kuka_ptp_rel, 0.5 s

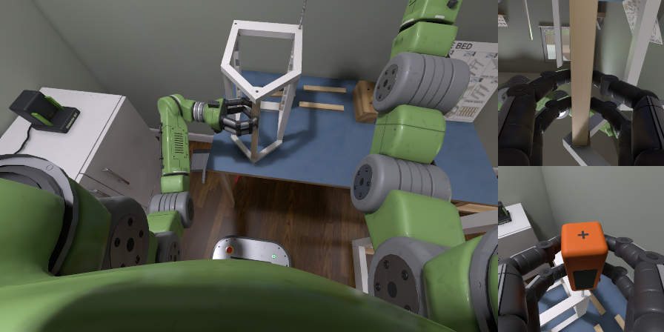R joints 6 65 37 27 91 -109 79, 758 -65 542, 45 78 -44, 87 -49 2, 34, tips 19 -23 144, 18 27 146, -18 28 146, -18 -22 143. L joints 13 -4 37 73 141 -130 -116, 480 42 255, -1 -100 0, 100 -1 0, 14, tips 18 15 145, 18 -15 145, -18 -15 145, -18 16 145. Torso joints 662. Base. Camera 91 9 727, 44 6 -90, 13 -99 0

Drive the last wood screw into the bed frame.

R: PTP_REL {A1 0.08, A2 -0.21, A3 -0.24, A4 0.05, A5 -0.06, A6 0.24, A7 -0.47}
R: GRIP(20.0)
L: GRIP(0.0)
